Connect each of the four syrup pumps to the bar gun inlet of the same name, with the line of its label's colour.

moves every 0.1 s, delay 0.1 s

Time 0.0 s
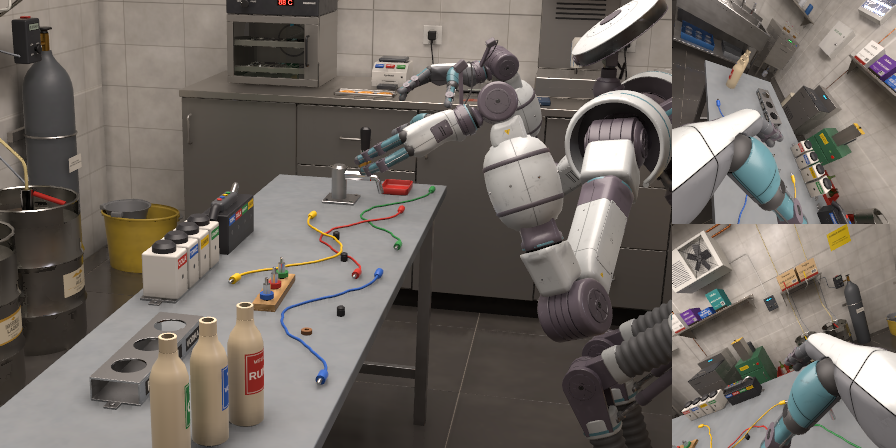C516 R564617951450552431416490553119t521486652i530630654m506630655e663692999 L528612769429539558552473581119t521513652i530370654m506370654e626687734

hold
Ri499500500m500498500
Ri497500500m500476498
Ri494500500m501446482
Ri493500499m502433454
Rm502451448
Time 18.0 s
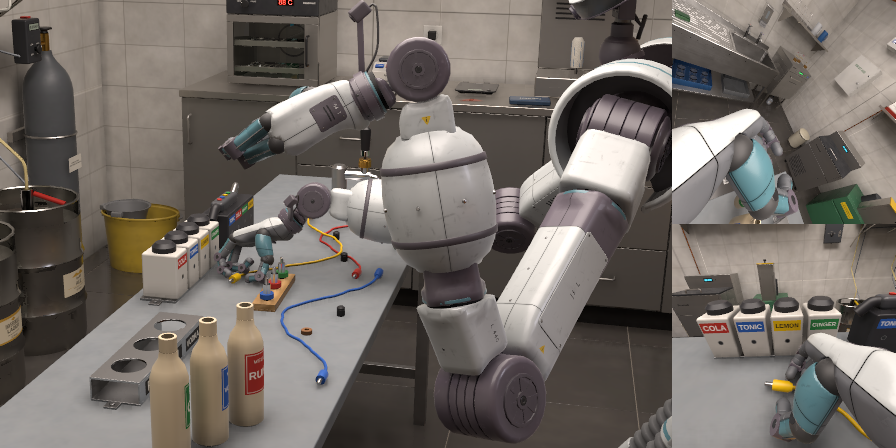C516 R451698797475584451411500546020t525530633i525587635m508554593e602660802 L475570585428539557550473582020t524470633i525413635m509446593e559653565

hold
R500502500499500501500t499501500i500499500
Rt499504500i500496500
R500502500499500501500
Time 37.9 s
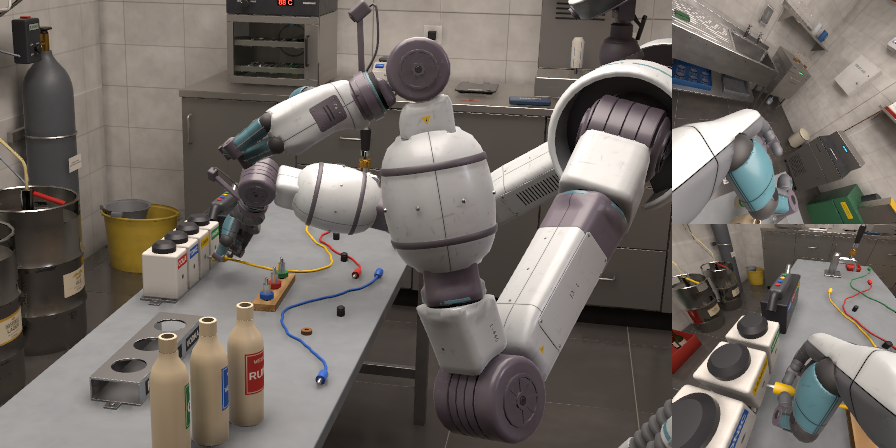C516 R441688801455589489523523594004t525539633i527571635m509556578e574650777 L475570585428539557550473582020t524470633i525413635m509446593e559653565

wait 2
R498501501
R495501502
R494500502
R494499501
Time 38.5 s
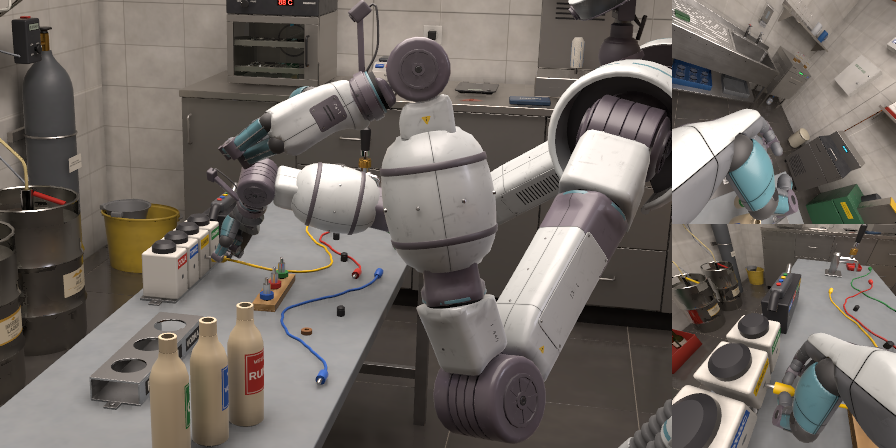C516 R440689802455588489523523594004t525540633i527571635m509556578e572649777 L475570585428539557550473582020t524470633i525413635m509446593e559653565

hold
Rt501510496i502490495
Rt502512495i503488493
Rt502515494i503486492
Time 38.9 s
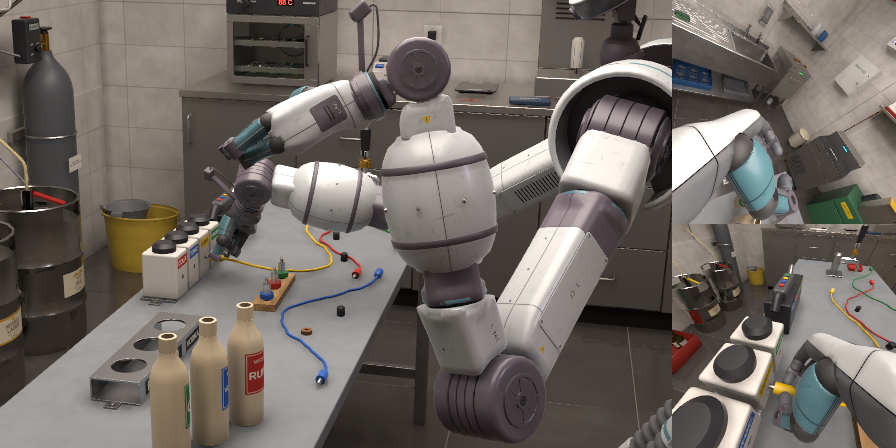C516 R439688802455588489523523594004t524540633i527571635m509556578e572648777 L475570585428539557550473582020t524470633i525413635m509446593e559653565

Rt503516492i503484490
R499500500t503518491i502482489
Rt503520490i503481488
hold
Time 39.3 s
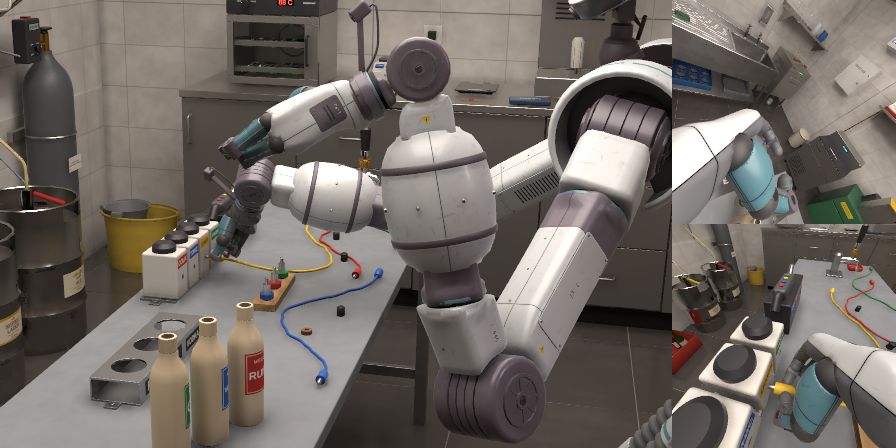C516 R439689802455588489523523594003t524540632i528571635m509556578e572648777 L475570585428539557550473582020t524470633i525413635m509446593e559653565

R498500499500501499500t504524487i504477485m500499501
R497499498499504498500t504526486i504476484
R496499498499505497500t505527485i505474483
R494500499500504498500
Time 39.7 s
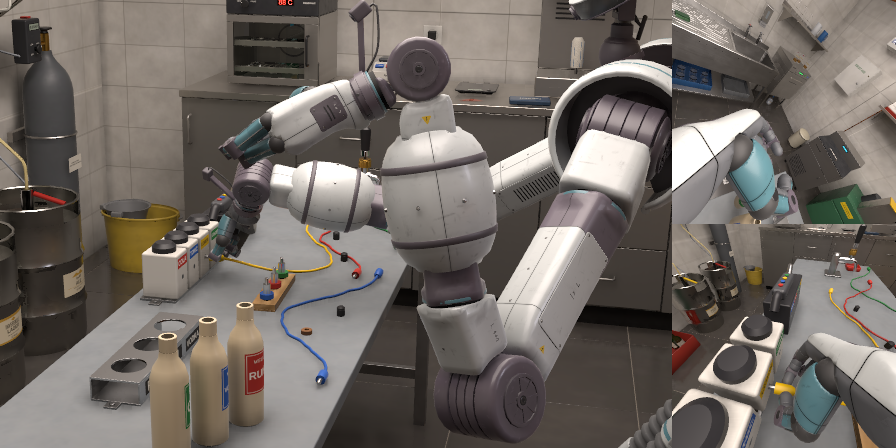C516 R439688802456589490527524593002t523541633i527571635m509556579e569646775 L475570585428539557550473582020t524470633i525413635m509446593e559653565

R492500500
R491500500500502500500e491485499
R491500500500502500500e490484501
R489500500500503500500e488482499
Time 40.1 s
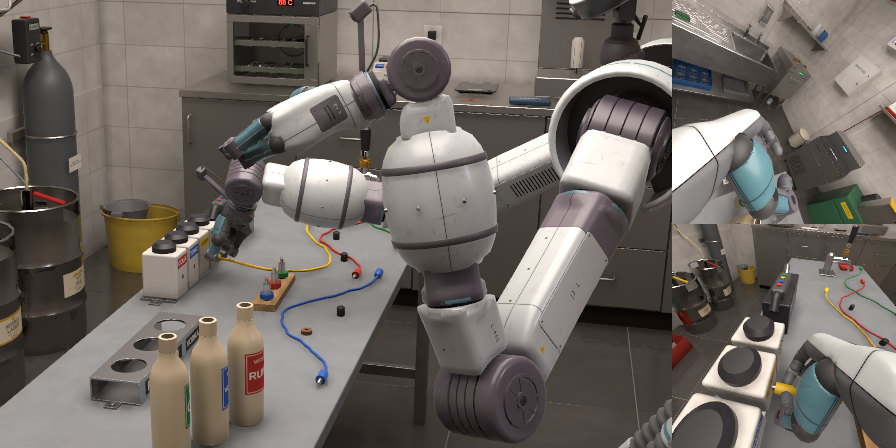C516 R437688802456590492531523592002t523541632i527571635m509555579e567641775 L475570585428539557550473582020t524470633i525413635m509446593e559653565

R489501500
hold
hold
hold
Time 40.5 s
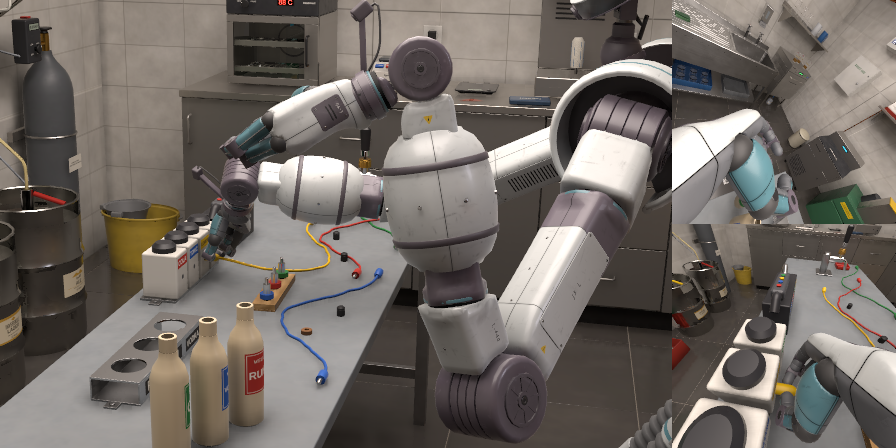C516 R436688802456590493533523591002t522541632i527571635m509555579e565639774 L475570585428539557550473582020t524470633i525413635m509446593e559653565

R495501500
R497501499
R499500499
R501500499
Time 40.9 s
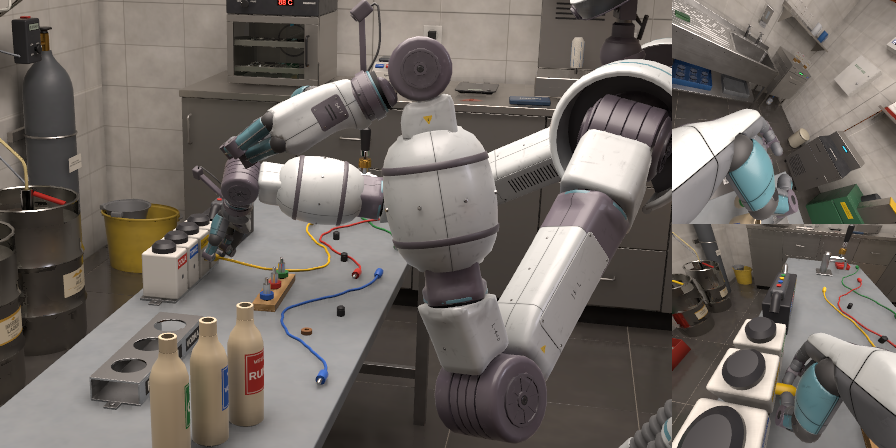C516 R436688802456589493533523592002t522541633i527571635m509555579e566640775 L475570585428539557550473582020t524470633i525413635m509446593e559653565

hold
hold
hold
Rt502514493i503486492
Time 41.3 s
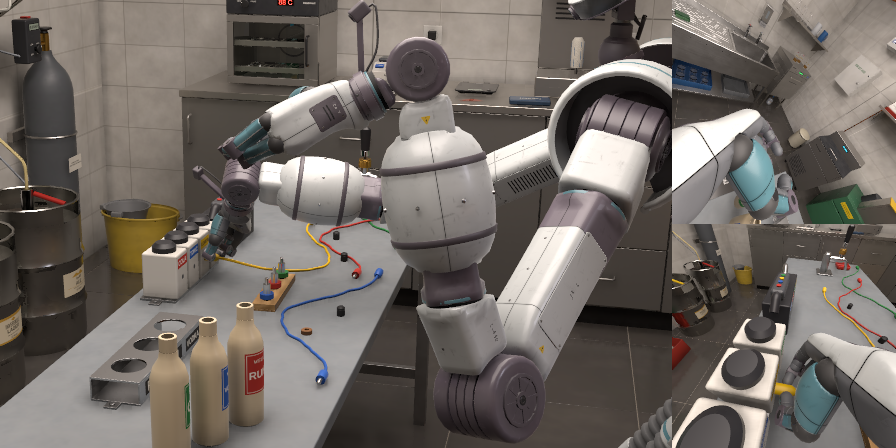C516 R436688802456590493533523592002t523541633i527571635m509555579e566640775 L475570585428539557550473582020t524470633i525413635m509446593e559653565

Rt499500500i500499500
Rt500499500i499500500
Ri499500500
Rt500499499i500500499
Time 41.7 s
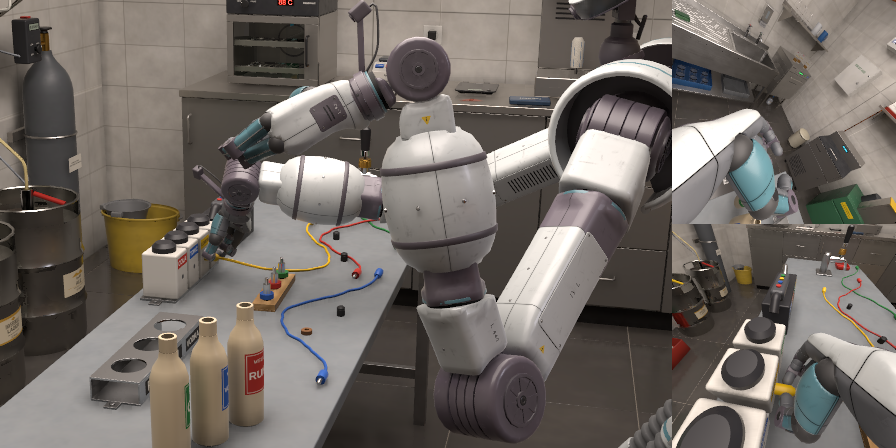C516 R436688802456590493533523592005t522539633i527573636m509555579e566640775 L475570585428539557550473582020t524470633i525413635m509446593e559653565

Ri500500499
Rt501495500i500504499m500500501
Rt502491502i499510500m500499506
Rt502494501i499512500m500500507
Rt501499500i499507500m500500507
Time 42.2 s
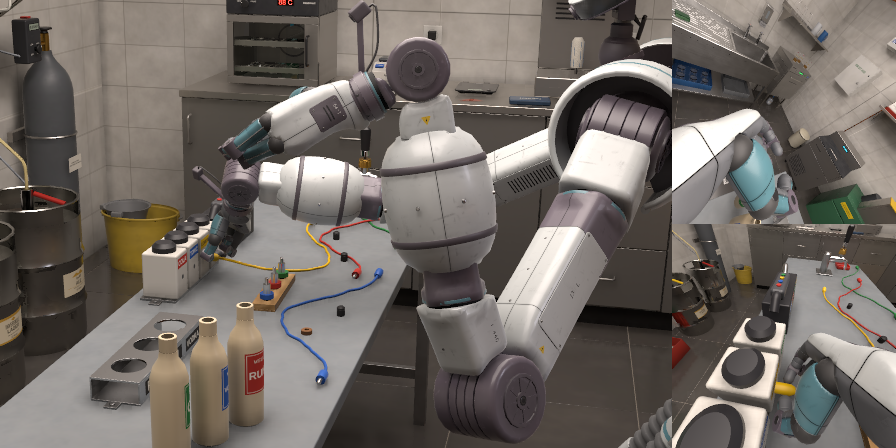C516 R436688802456590493533523592017t524531634i526582635m509555584e566640775 L475570585428539557550473582020t524470633i525413635m509446593e559653565

R501495501t500503499i500501500m500500507
R503487503i500498500m500499506
R507476503m500499505
R512468502m500500503
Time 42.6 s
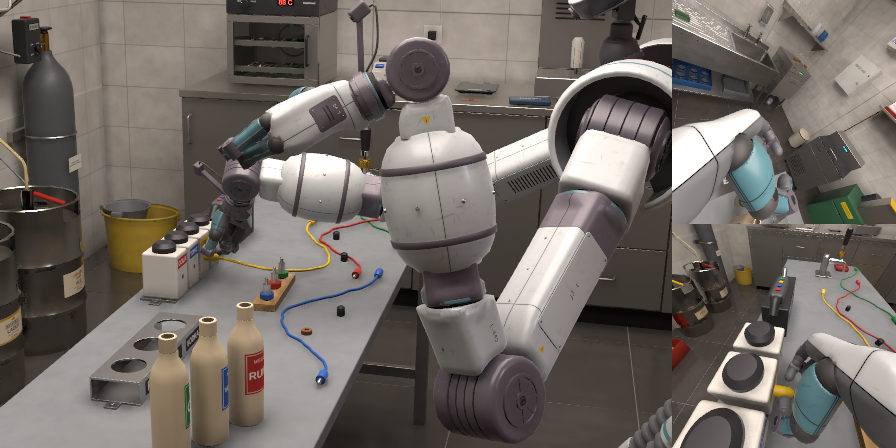C516 R438683803456590493533523592014t524534633i526583635m509554591e567641777 L475570585428539557550473582020t524470633i525413635m509446593e559653565

R519470502500497501500
R526480504501490502500e529521528
R534489508502484503500
R540493511502481503500
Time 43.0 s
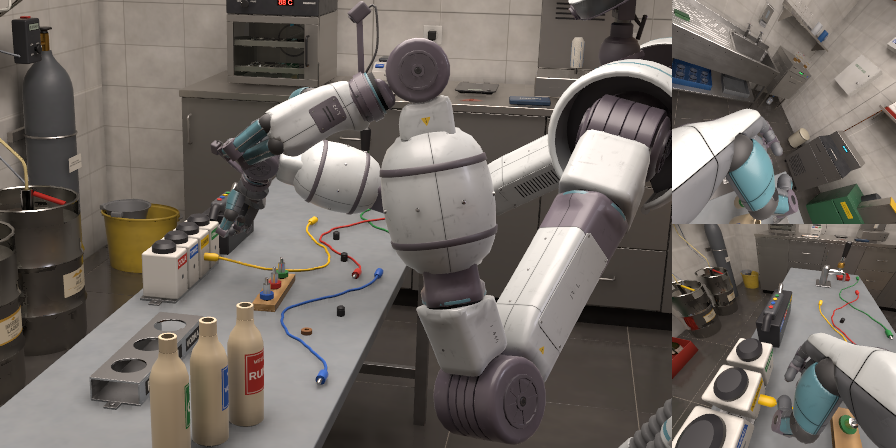C516 R448673804455588490521522595014t524534633i526582635m509554593e578649788 L475570584428539557550473582020t524470633i525413635m509446593e559653565

R544496511502481503500
R544497511502481504500
R542499510502480504500e556518536
R539499510502480503500
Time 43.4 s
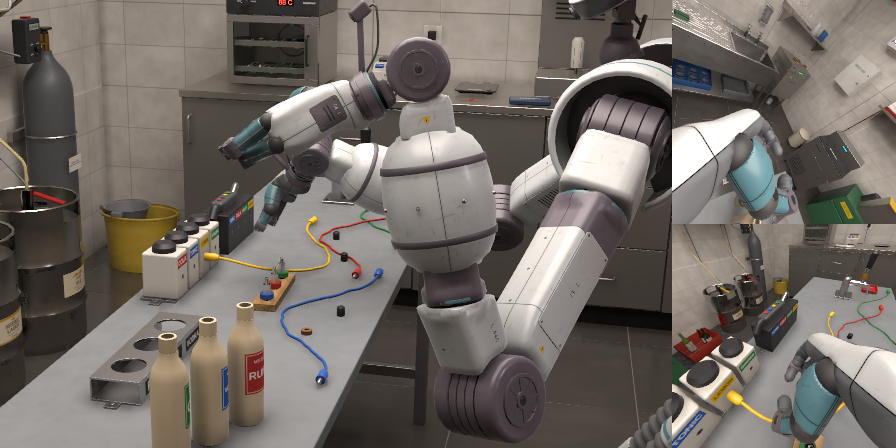C516 R466671809454587480493518598014t524534633i526582635m509554593e601659803 L475570585428539557551473582020t524470633i525413635m509446593e559653565

R537500510502480503500
R538501510502480503500
R539501510502481504500
R538501510501481504500
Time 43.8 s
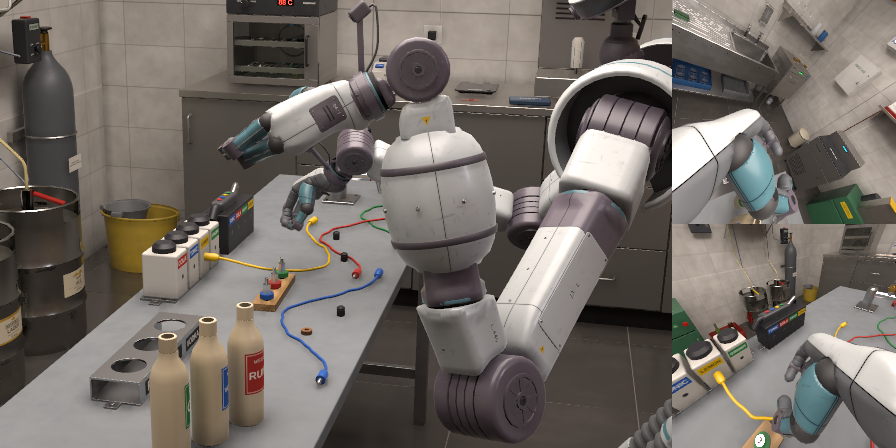C516 R482671812457585471465513593014t524534633i526582635m509554593e623662815 L475570585428539557551473582020t524470633i525413635m509446593e559653565

R537504510501480504500e554495526
R534505509502480504500e552491525
R536509509502481504500
R540513511502481503500
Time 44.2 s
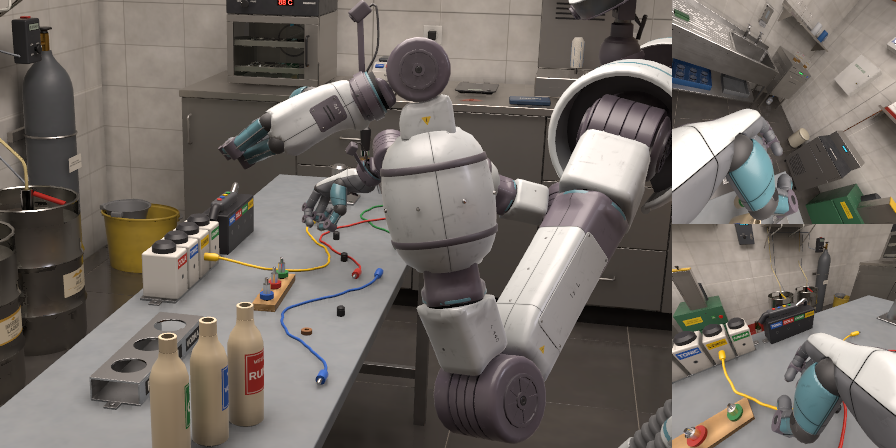C516 R497673816461584463440508580014t524534633i526582635m509554593e645660825 L475570585428539557550473582020t524470633i525413635m509446593e559653565

R545519512502481503500
R546522512501480504500
R542525511501482504500
R534523510501485503500
